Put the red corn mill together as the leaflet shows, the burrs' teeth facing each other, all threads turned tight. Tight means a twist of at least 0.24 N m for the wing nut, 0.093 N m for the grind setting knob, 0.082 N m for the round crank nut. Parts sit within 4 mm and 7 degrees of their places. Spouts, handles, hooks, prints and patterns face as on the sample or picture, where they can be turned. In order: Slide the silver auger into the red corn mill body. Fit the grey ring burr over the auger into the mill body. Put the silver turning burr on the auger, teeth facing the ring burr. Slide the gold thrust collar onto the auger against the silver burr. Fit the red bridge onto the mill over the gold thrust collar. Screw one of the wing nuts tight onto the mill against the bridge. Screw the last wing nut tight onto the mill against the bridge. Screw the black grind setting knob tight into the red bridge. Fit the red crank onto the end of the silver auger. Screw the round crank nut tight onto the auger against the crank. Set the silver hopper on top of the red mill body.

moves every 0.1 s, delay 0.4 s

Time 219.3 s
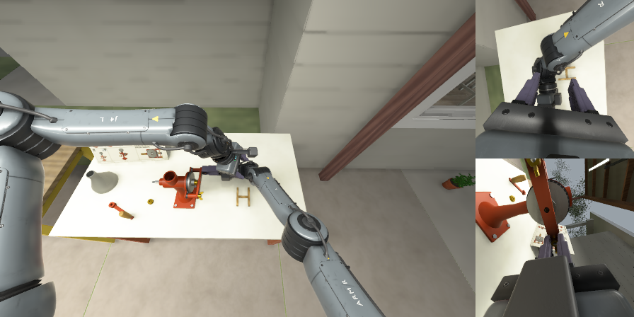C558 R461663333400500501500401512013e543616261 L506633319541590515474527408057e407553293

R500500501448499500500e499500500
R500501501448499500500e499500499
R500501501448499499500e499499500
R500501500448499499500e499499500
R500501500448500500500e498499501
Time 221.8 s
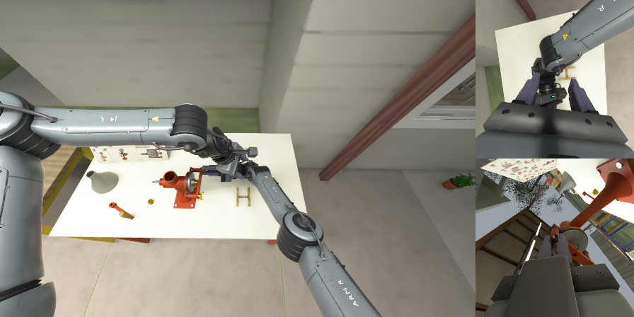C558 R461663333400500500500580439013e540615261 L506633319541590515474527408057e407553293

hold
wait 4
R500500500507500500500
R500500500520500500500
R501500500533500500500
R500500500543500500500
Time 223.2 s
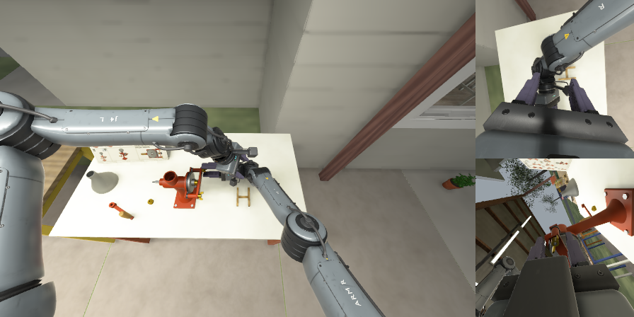C558 R461663333400500500500598481043e543616261 L506633319541590515474527408057e407553293

R500500499551500499500e496502499
R499500500551500499500e502500500
R500500501550500500500e501500501
R500500500550500500500e499500500
R500500499551500500500e499500500
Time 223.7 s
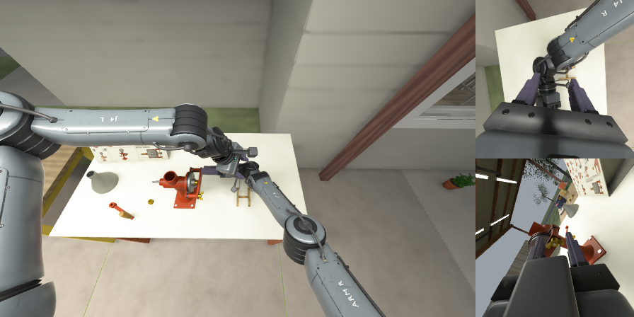C558 R461663333400500500500571570043e543618259 L506633319541590515474527408057e407553293

R500500500551500500500e501500500
R500501500551500500500e501500500
R500500500552500499500e501500500
R500500500551500499500e500500500
R500500500551500500500e500500500
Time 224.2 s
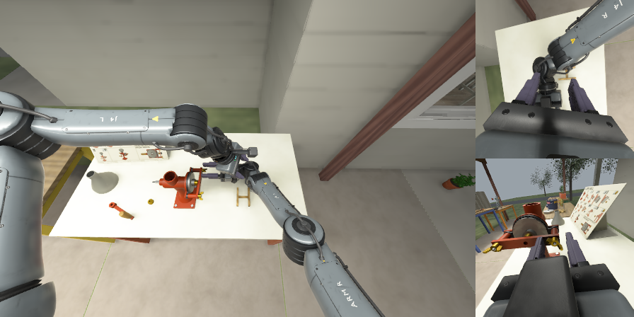C558 R461663333400500500500483599043e543618259 L506633319541590515474527408057e407553293

R500500500551500500500e499500500
R500500500551500500500e500500500
R500500500551500500500e500500500
R500500500551500500500e500500500
R500500500551500500500e500500500
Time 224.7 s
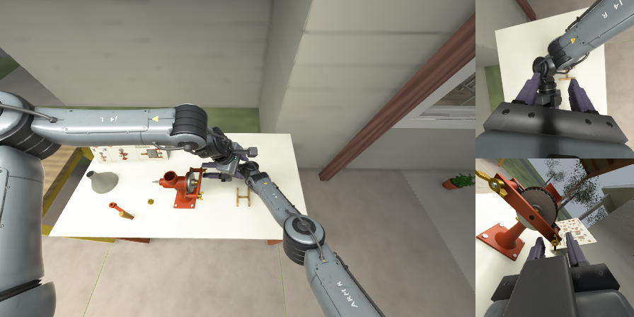C558 R461663333400501500500409541043e543618259 L506633319541590515474527408057e407553293

R500500500551500500500e500500500
R500500500551500499500e501500500
R500500500552500499500e500500500
R500500500551500500500e499500500
R500500500551500500500e499500500
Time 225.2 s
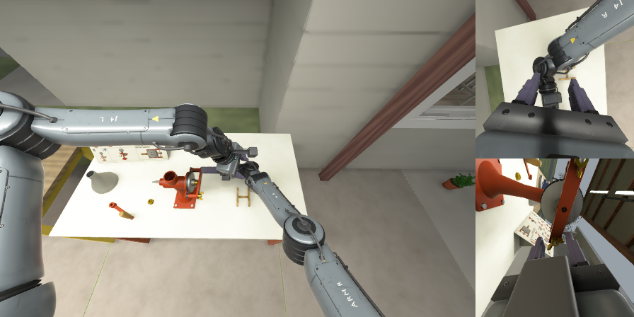C558 R461663333400500500500414449043e543618259 L506633319541590515474527408057e407553293

R500500500551500500500e500500500
R500500500551500500500e500500500
R500500500551500500500e498500500
R500500500547500499500
R500500500538500499500e493502498
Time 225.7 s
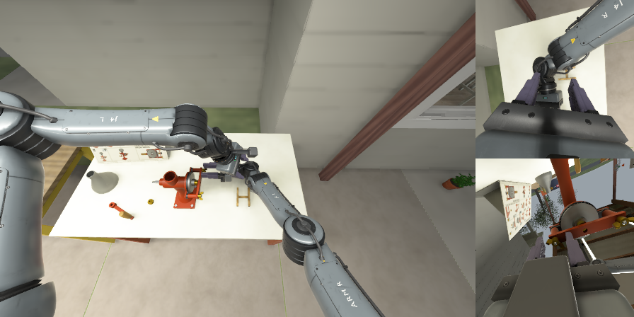C558 R461663333400500501499494400043e543619259 L506633319541590515474527408057e407553293

R500500500526500500500e496501499
hold
R500499500503500500500
R500500500
hold
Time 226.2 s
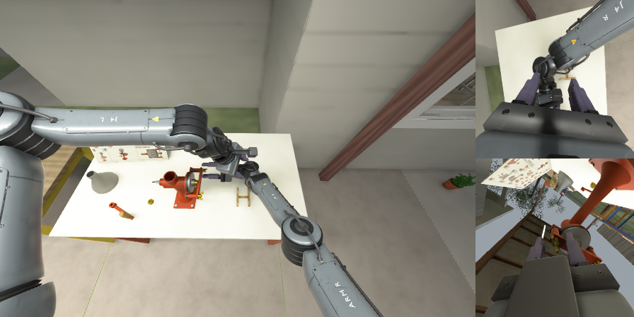C558 R461663333400501501500573432043e542619259 L506633319541590515474527408057e407553293

hold
R500500500499500500460
R500500500499500500460
R500500500500500500460
R500500500500500500462
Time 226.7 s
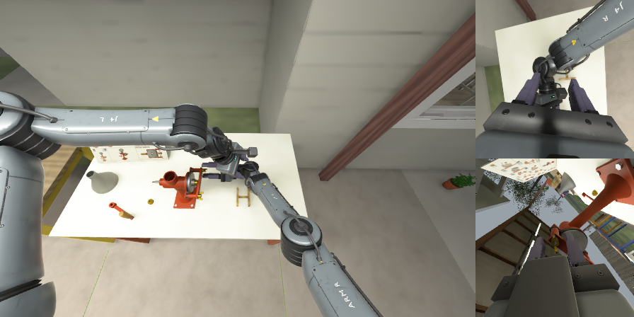C558 R461663333400500501500580440043e542619259 L506633319541590515474527408057e407553293

hold
hold
hold
hold
hold
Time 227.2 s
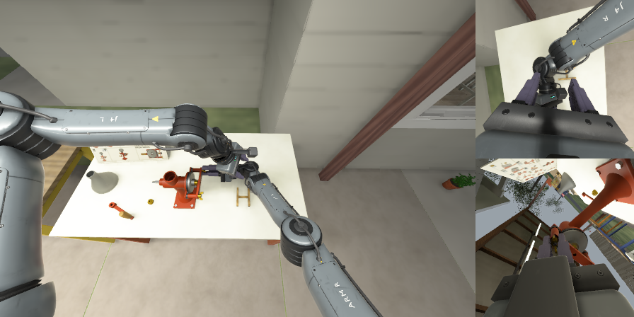C558 R461663333400500501500580440014e542619259 L506633319541590515474527408057e407553293

hold
R500500500493500500500
R500500500480500500500
R500500500466500500500
R500500500454500500500
R500500500448500500500
R500500500447500500500
R500500501447500500500
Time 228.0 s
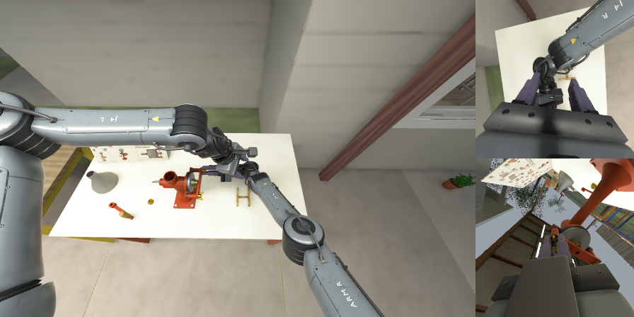C558 R461663333400500501500566424013e543619259 L506633319541590515474527408057e407553293

R500500501447500500500
R500500501446499500500e492496501
R500500501446499500500
R500500501446500500500e497498500
R500500501446500500500e503500500
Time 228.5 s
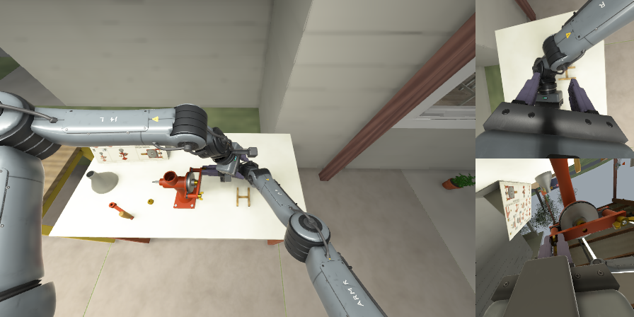C558 R461663333400500501499473404013e545617261 L506633319541590515474527408057e407553293

R500500501451500500500e501500500
R499500501459500500500e500500500
R499500500472500500500
R499500500487500500500
hold
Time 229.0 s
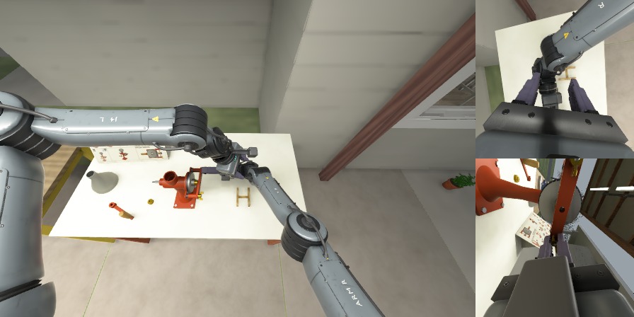C558 R461663333400500500500404470014e543616261 L506633319541590515474527408057e407553293

hold
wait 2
R500500500491500500500e501501500
R499500500482500500500e501501500
R499500500474500500500e500500500
R499500500469500500500e498499500
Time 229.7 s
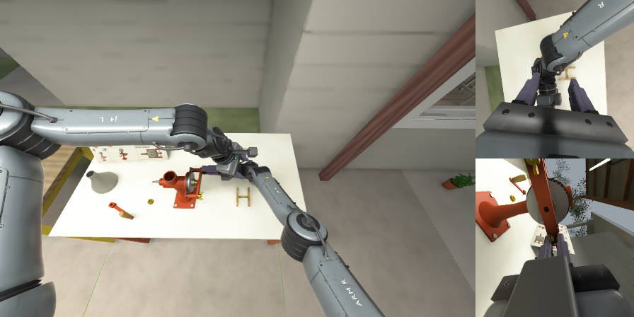C558 R460663333400500501500400503013e543616261 L506633319541590515474527408057e407553293

R499500500472500500500e499500500
R499500500477500500500
R499500500486500500500
hold
hold
